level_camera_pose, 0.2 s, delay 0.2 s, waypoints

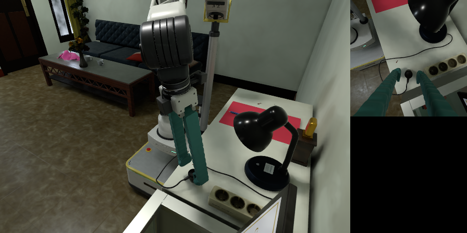R 64 501 465, 18 97 13, 53 1 -85, 62. Camera 581, 1 55 84, 100 -2 0
R516625366518597513553501415062

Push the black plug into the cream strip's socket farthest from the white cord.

R517631367519597513553501415052
